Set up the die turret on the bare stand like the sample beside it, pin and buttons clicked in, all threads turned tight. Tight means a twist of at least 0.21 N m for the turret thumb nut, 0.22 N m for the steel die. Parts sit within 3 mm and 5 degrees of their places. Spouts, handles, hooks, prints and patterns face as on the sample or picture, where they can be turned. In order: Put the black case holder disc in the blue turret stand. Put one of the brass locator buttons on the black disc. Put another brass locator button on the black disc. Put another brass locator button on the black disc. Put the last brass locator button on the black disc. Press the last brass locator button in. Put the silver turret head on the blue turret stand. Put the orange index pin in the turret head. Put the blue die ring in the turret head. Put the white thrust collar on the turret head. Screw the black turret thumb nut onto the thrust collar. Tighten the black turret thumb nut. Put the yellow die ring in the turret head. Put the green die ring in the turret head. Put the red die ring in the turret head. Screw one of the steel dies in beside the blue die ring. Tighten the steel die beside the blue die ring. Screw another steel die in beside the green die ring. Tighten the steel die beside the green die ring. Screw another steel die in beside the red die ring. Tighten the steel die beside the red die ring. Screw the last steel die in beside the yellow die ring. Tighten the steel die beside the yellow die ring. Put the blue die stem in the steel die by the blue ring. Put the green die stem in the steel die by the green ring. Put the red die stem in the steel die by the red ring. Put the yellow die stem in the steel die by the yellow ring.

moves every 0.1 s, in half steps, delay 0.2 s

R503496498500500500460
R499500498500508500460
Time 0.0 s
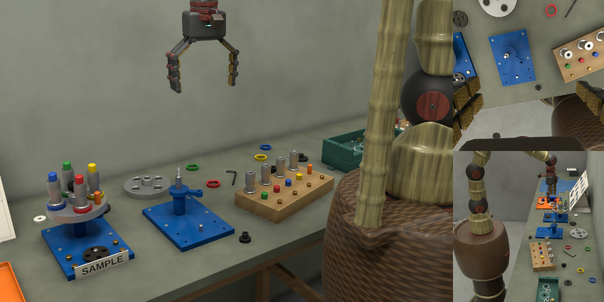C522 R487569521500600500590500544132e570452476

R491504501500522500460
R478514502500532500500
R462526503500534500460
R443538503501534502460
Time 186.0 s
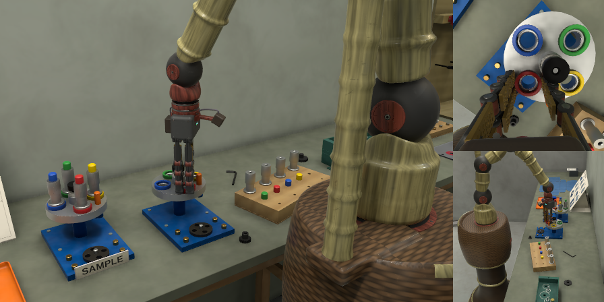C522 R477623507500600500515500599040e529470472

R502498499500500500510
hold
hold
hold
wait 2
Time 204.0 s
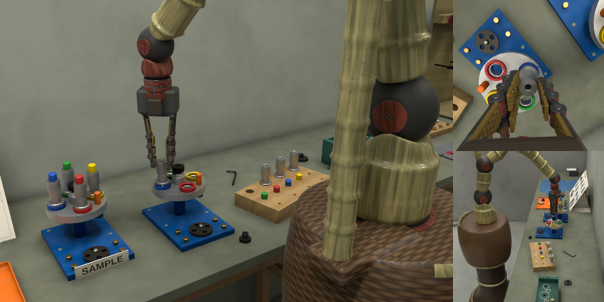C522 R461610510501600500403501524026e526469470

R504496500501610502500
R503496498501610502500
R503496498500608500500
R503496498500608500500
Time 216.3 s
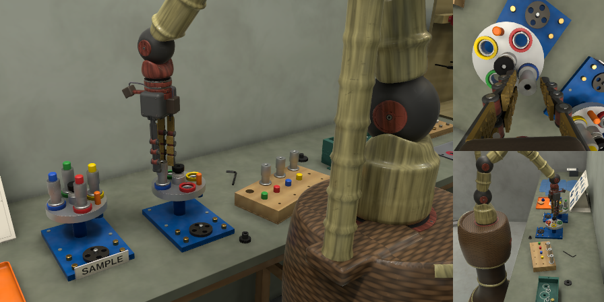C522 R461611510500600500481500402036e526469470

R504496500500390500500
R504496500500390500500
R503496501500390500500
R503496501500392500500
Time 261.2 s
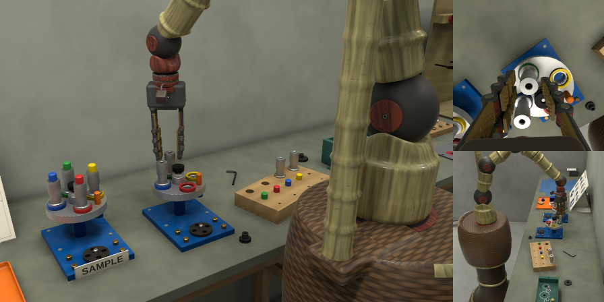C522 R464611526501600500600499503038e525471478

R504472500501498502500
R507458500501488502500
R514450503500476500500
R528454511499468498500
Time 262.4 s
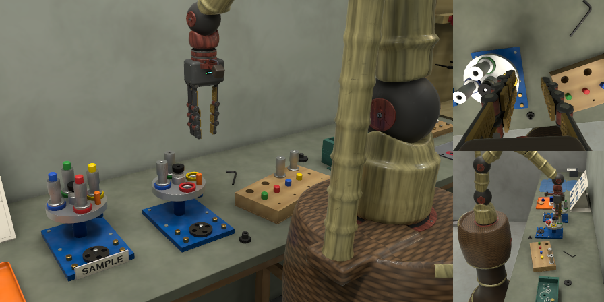C522 R488599538500600500585500553038e541463476

R603516547501466497500
R603518547501466497500
R603520547502466499500
R600526546502464499500
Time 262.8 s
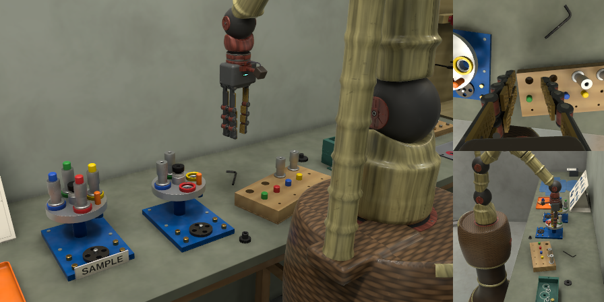C522 R510602548500600499568501573038e549463481

R595530542502462499500
R583536538502460499500
R570540532501462497500
R553544524501462497500
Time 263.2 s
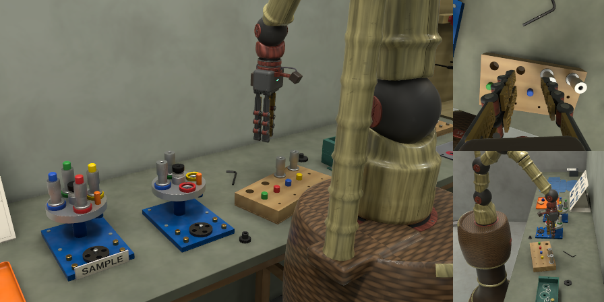C522 R532610558499600499543501590038e558466489

R537546517502462499500
R519538507502470499500
R508528502502482499500
R502514499
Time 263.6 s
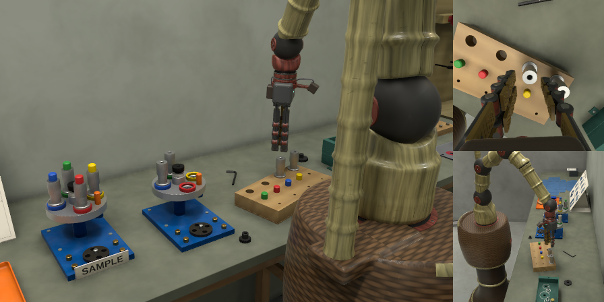C522 R540619562499600499521501598038e560470495

R501504497502498499500
hold
hold
hold
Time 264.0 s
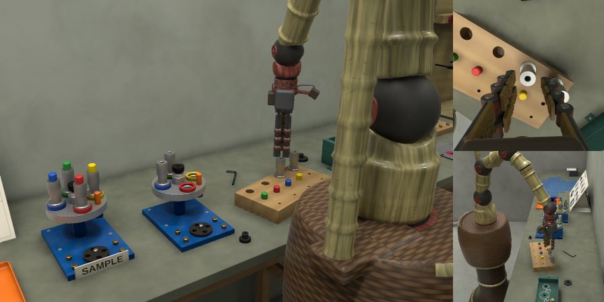C522 R541622563500600500515500599038e559472498

hold
R498496497
hold
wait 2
R501506497
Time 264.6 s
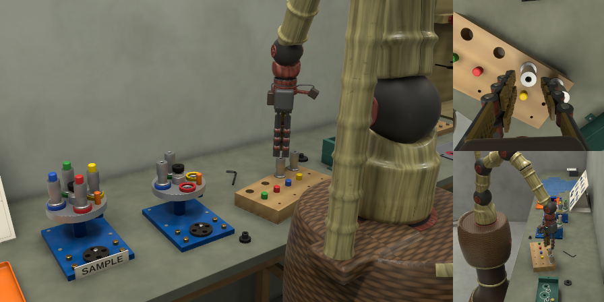C522 R540621562500600500515500599038e559472498

R502514499
R502522499
R500526500
R501524497
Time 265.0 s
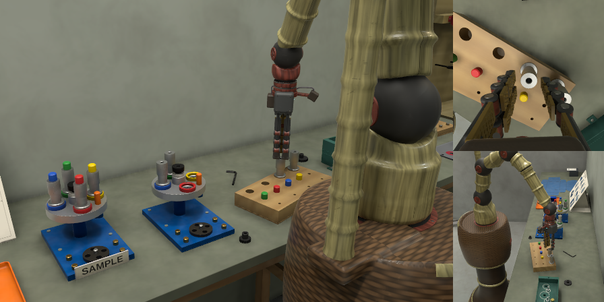C522 R541625563500600499515500599038e559474499

R501518497
R501508497
R501500497
hold
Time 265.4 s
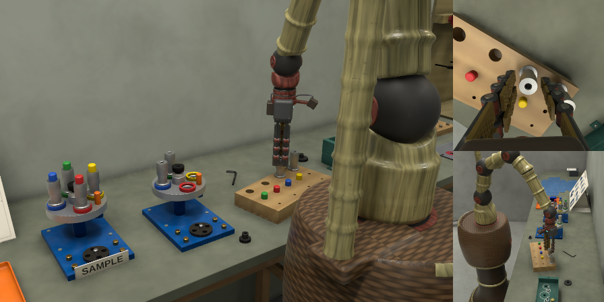C522 R541629562500600499515501599038e558476502

hold
R501496497500500500462
hold
hold
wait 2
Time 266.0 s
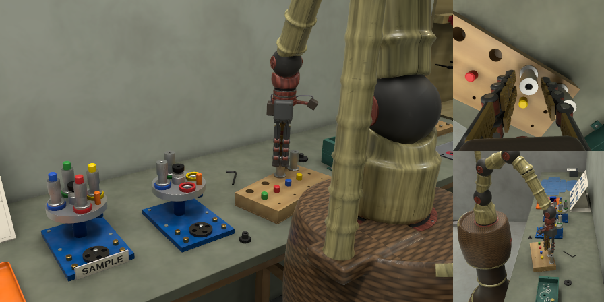C522 R541629562500600499515500599038e558476502

hold
hold
hold
hold
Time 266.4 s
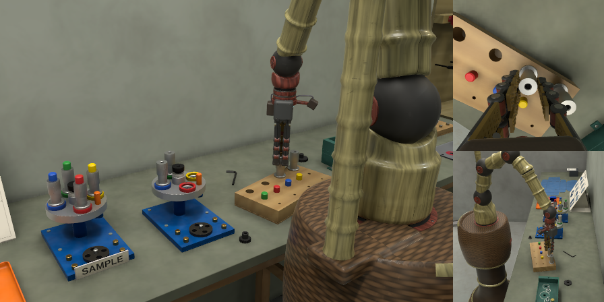C522 R541629562500600499515500599027e558476502

hold
hold
R501486497
R501472497
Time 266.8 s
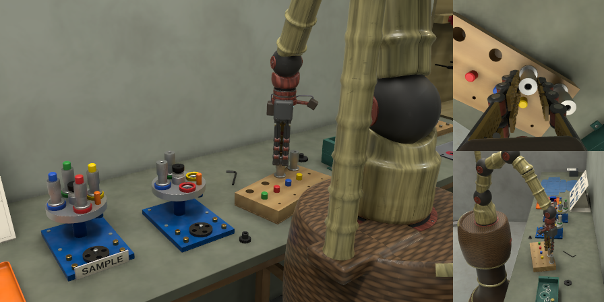C522 R541629562500600499515501599026e558476502

R500452500
R499440498500498500500
R496436493500486500500
R488440489500474500500
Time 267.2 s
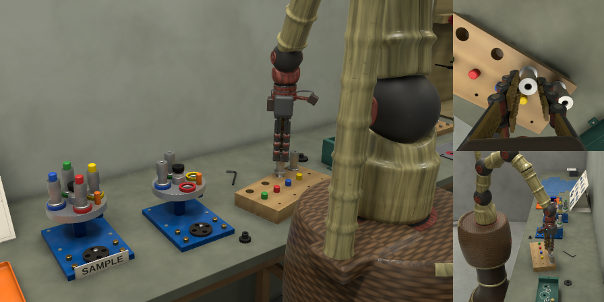C522 R541623562500600500515500599026e559472497

R475444478500466500500
R463446467500464500500
R450448454500462500500
R439452444500462500500
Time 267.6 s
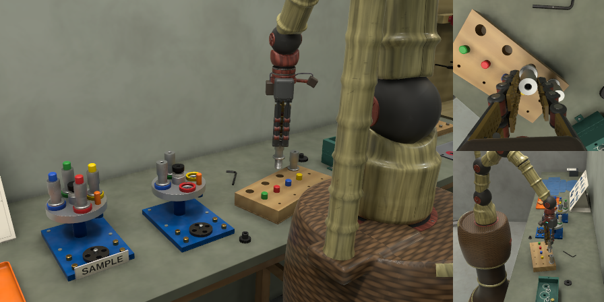C522 R538612560500600500499500600026e559467491

R429458436498464501500
R422460433498464501500
R419466431498464501500
R419470428498466501500
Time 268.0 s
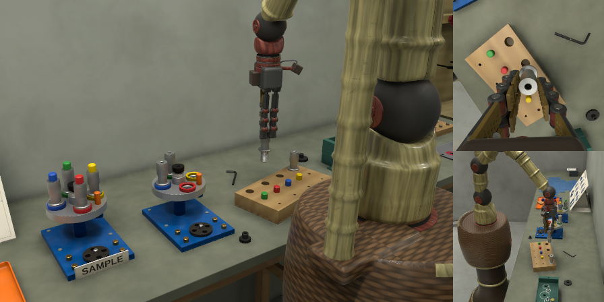C522 R523602547501600500469500595026e556460477

R419472428498468501500
R419470428499468503500
R419474428499466503500
R419478428498466501500
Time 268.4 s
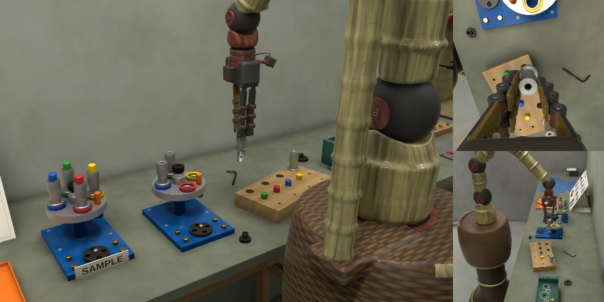C522 R508597534501600500449500586026e553458470

R421484431498464501500
R425490436497462502500
R435500442497462502500
R446508451498462501500
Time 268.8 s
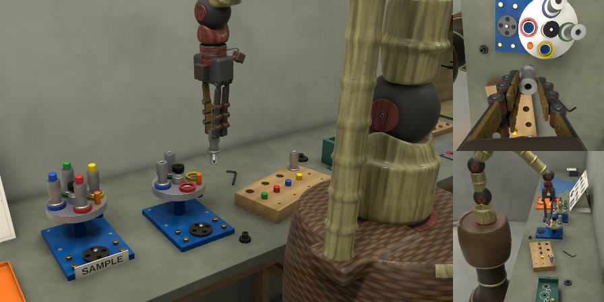C522 R489593518501600501426500568026e548457463

R460522463499462503500
R475530475499464503500
R490532488498474501500
R497524495498484501500
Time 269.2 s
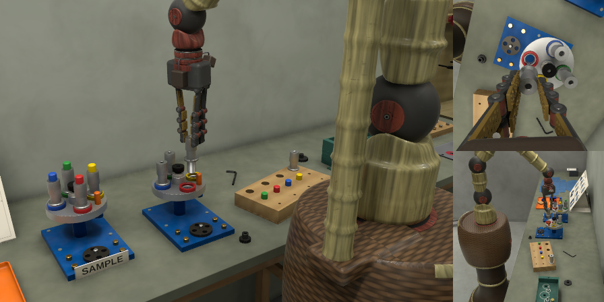C522 R478595509501600500412501548026e543458462

R502512499
R502500499501498502500
R503496498
hold
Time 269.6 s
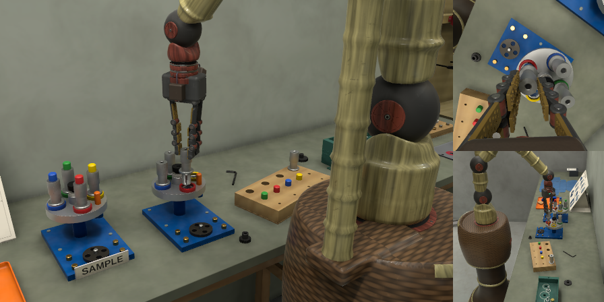C522 R476601507500600499406500535026e540460464

hold
hold
R504494502
hold
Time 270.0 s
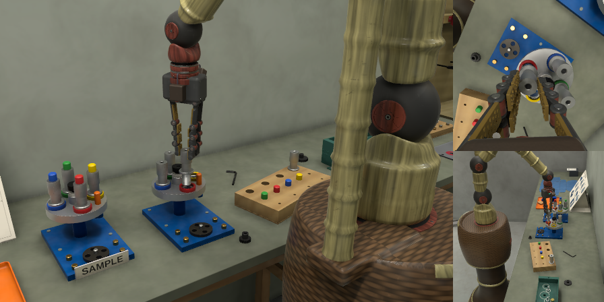C522 R476601507500600500406500535026e540460464

hold
R504496500
hold
hold
R503500501
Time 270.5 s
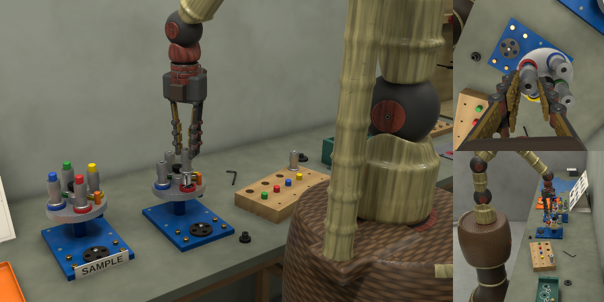C522 R477601507500600500406500535026e540460464

R503506501
R504510500
R503508498
R503508498
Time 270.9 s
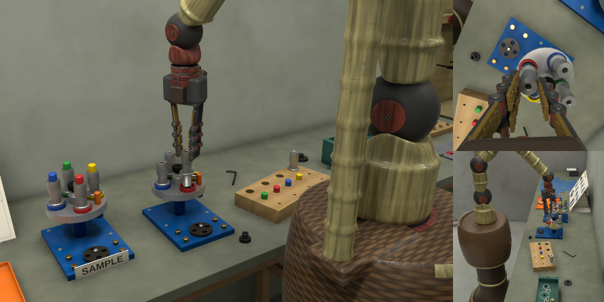C522 R477603508500600500406500535026e539461465

R502510499
R503518501
R501526502
R502522499
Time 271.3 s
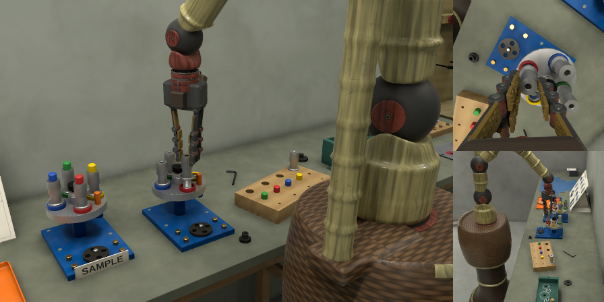C522 R477606507500600500406500535026e538462465

R502510499
hold
hold
R503502501500544500500
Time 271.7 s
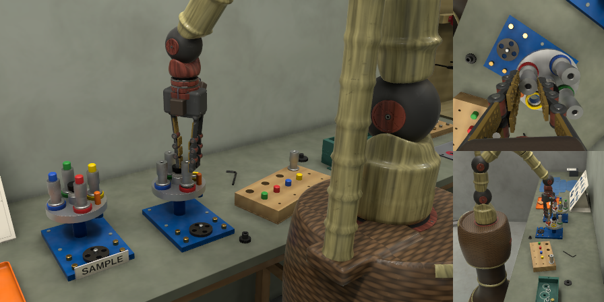C522 R477610507500600500406500535026e535464467

R503502501500588500500
R503502501500608500500
R503502501500610500500
R503502501501612502500
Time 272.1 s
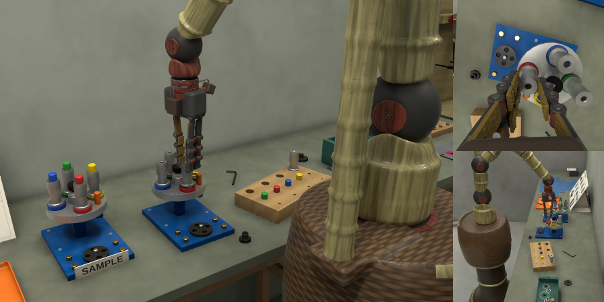C522 R477610508500600500435500576026e535464467

R503502501500612500500
R502500499500612500500
R502500499501610502500
R502500499501610502500
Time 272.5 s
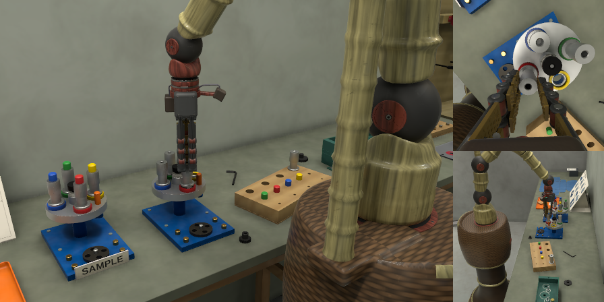C522 R477610507501600500509500600026e535464467

R502500499500612500500
R503500501500612500500
R503500501500610500500
R502500499502610499500
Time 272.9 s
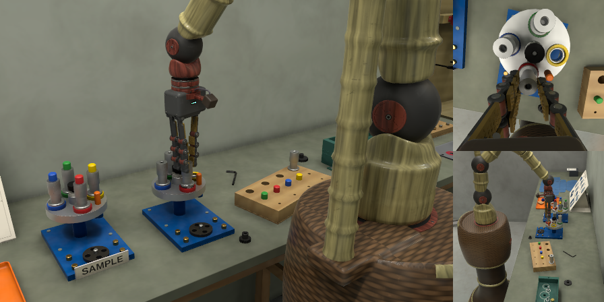C522 R477610507500600499578500562026e535464467

R502500499502612499500
R502500499502612499500
R503498501500610500500
R503498501501610502500
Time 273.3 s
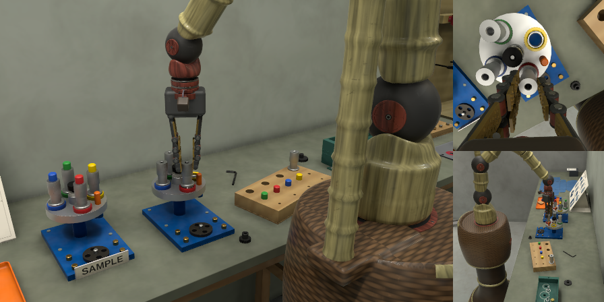C522 R477610507501600499599499487026e535464467

R503498501500612500500
R502498499500612500500
R502498499500610500500
R502498499500608500500
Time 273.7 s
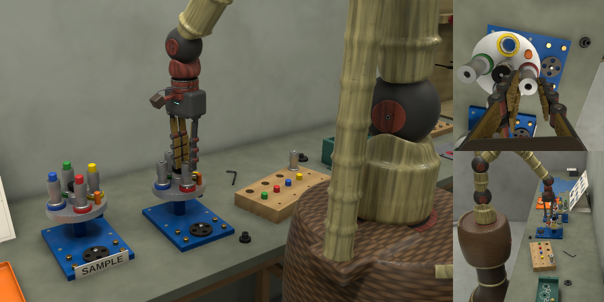C522 R477610507500600499559499420026e535464467

R503498501502608499500
R503496501500610500500
R503496501500604500500
R503496501500566500500
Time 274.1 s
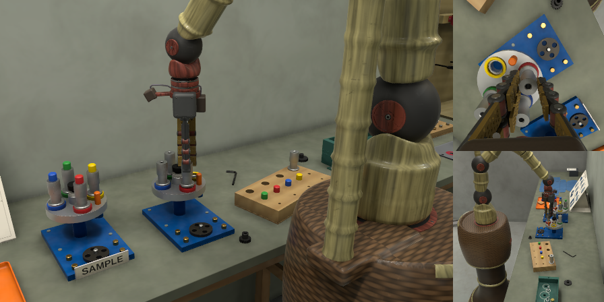C522 R477610507500600499494499400026e535464467

hold
hold
hold
R503498501500500500510
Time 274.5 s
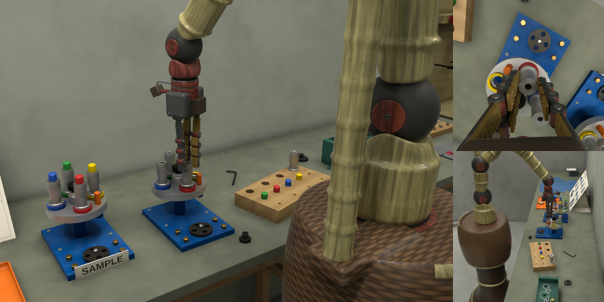C522 R477610507500600499456499410026e535464467

hold
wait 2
R503498498
hold
R503496498501476502500
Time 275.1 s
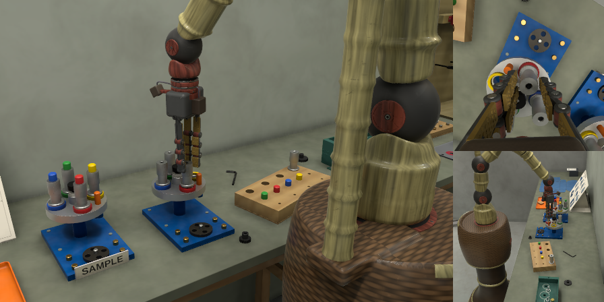C522 R476610508500600499456499410036e535464467

R504496500501434502500
R504496500500404500500
R503498498500394500500
R502498499500392500500
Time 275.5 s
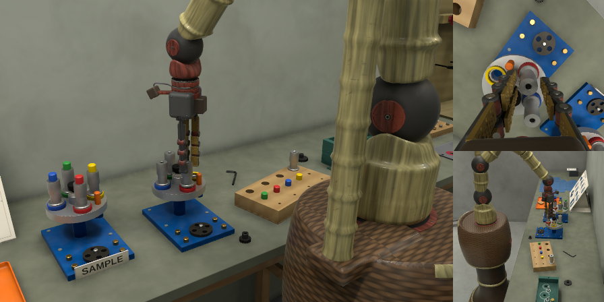C522 R477610507500600500495500400036e535464467

R504496500500390500500
R503496501500390500500
R503496501500392500500
R504498500500392500500
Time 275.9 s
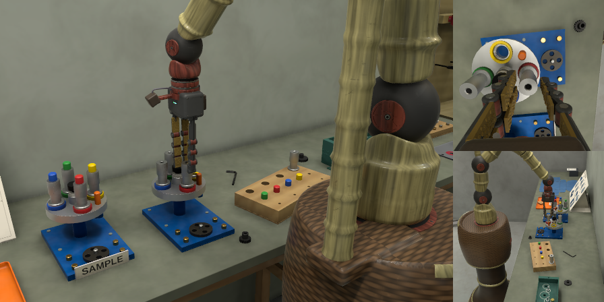C522 R477610507500600500568500427036e535464467

R504498500500392500500
R503496498500392500500
R502496499500392500500
R503496501500392500500
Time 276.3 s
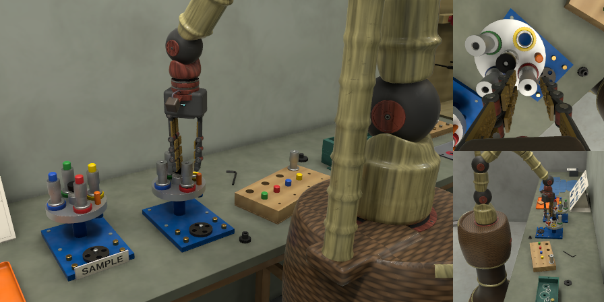C522 R477610507500600500600500497036e535464467

R503498501500392500500
R503498501500392500500
R503498501500392500500
R503496501500392500500
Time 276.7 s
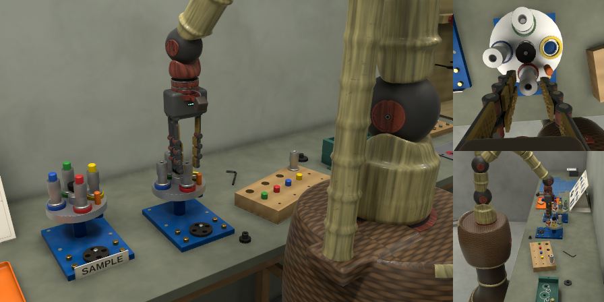C522 R477610507500600500579500562036e535464467

R502496499500392500500
R502496499500392500500
R502496499500390500500
R503496501500390500500
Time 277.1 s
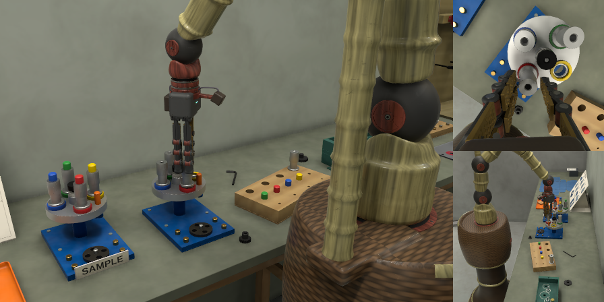C522 R477610507500600500501500600036e535464467

R503498501500392500500
R504498500500392500500
R503496498500392500500
R502496499500392500500
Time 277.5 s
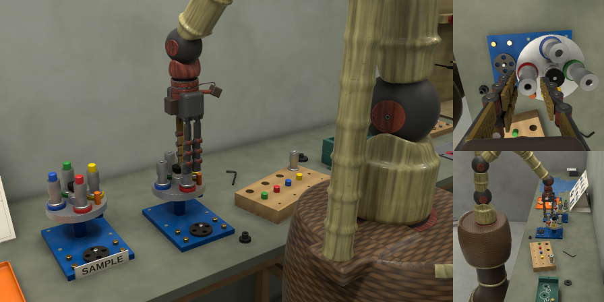C522 R477610508500600500429500571036e535464467

R502496499500392500500
R502498499500392500500
R502498499500392500500
R503496498500392500500
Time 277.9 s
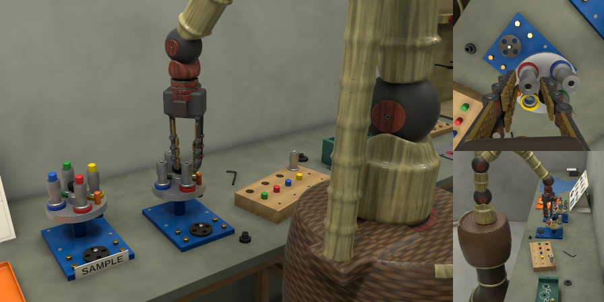C522 R476610507500600500400500499036e535464467

R504496500500392500500
R504496500498416501500
R503498501498458501500
R502496499500488500500
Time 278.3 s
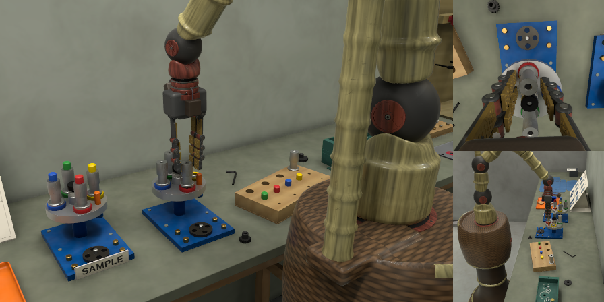C522 R477610507500600500426500433036e535464467

hold
hold
R504498500501500502464
R503498501
